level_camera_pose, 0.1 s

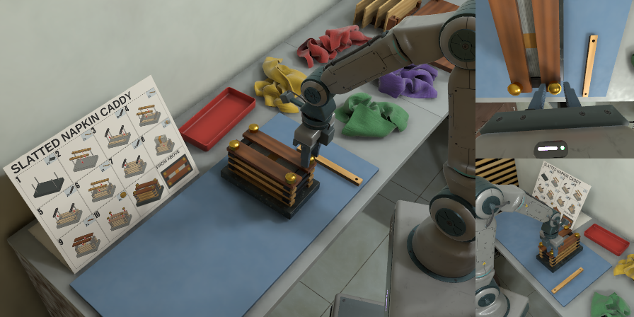R 176 951 893, -1 100 0, 60 0 80, 35. Base. Camera 1091, 0 73 68, 100 0 0
R544738473499600500560500580035 B500500500

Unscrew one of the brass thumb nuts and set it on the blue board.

R544738473499600500591501542035
